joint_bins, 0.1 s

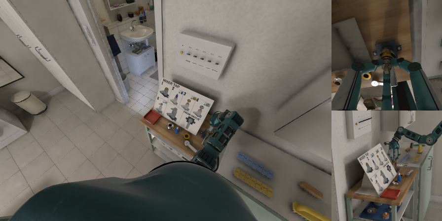R joints 20 30 78 32 -83 129, 571 -120 998, 0 0 -100, -83 -56 0, 21, tips 0 -19 153, 16 9 153, -16 9 153. Torso joints 825. Base. Camera 98 29 1712, 55 23 -80, 39 -92 0

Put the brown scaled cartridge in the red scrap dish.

128 128 128 128 128 128 5 128 136 121 118 122 117 138 122 116 128 128 128 128
